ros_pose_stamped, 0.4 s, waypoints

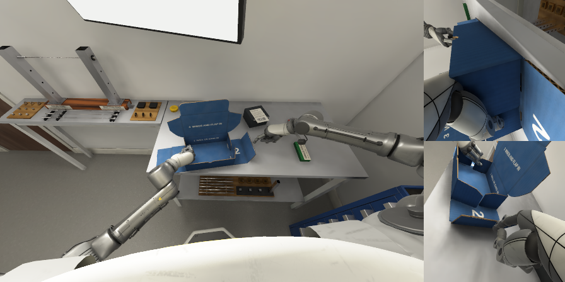R 550 -355 852, -1 0 -100, 53 85 0, 0, tips 27 86 101, 31 118 131, 5 42 74, -11 41 63. L 583 77 828, 92 6 -39, -6 100 1, 0, tips 17 -43 133, 18 -55 135, 7 -48 68, -11 -47 60. Base. Head -6 53. Camera 124 -11 1489, 60 -6 -80, -11 -99 0
right_pose: {position: {x: 0.5499, y: -0.3547, z: 0.8518}, orientation: {x: -0.277, y: -0.961, z: 0.001, w: 0.003}}
right_gripper: {position: 0.0000}
right_thumb: {thumb_x: 0.0274, thumb_y: 0.0858, thumb_z: 0.1012}
right_index: {index_x: 0.0315, index_y: 0.1182, index_z: 0.1312}
right_middle: {middle_x: 0.0054, middle_y: 0.0421, middle_z: 0.0738}
right_ring: {ring_x: -0.0109, ring_y: 0.0410, ring_z: 0.0632}
left_pose: {position: {x: 0.5828, y: 0.0768, z: 0.8276}, orientation: {x: -0.023, y: 0.834, z: 0.021, w: 0.551}}
left_gripper: {position: 0.0000}
left_thumb: {thumb_x: 0.0174, thumb_y: -0.0432, thumb_z: 0.1333}
left_index: {index_x: 0.0180, index_y: -0.0553, index_z: 0.1352}
left_middle: {middle_x: 0.0071, middle_y: -0.0483, middle_z: 0.0679}
left_ring: {ring_x: -0.0111, ring_y: -0.0469, ring_z: 0.0605}
base: {forward: 0.0000, left: 0.0000, turn_left: 0.000}
head: {pan: -0.109, tilt: 0.923}

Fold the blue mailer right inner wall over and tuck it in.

right_pose: {position: {x: 0.5492, y: -0.3369, z: 0.8013}, orientation: {x: -0.276, y: -0.961, z: 0.002, w: 0.002}}
right_thumb: {thumb_x: 0.0278, thumb_y: 0.0858, thumb_z: 0.1013}
right_index: {index_x: 0.0316, index_y: 0.1182, index_z: 0.1311}
right_middle: {middle_x: 0.0056, middle_y: 0.0421, middle_z: 0.0705}
right_ring: {ring_x: -0.0109, ring_y: 0.0412, ring_z: 0.0638}
left_pose: {position: {x: 0.5860, y: 0.0798, z: 0.8213}, orientation: {x: -0.021, y: 0.808, z: 0.017, w: 0.589}}
left_thumb: {thumb_x: 0.0224, thumb_y: -0.0802, thumb_z: 0.1133}
left_index: {index_x: 0.0260, index_y: -0.0173, index_z: 0.1122}
left_middle: {middle_x: 0.0070, middle_y: -0.0475, middle_z: 0.0684}
left_ring: {ring_x: -0.0111, ring_y: -0.0463, ring_z: 0.0605}
base: {forward: 0.0000, left: -0.0001, turn_left: 0.000}
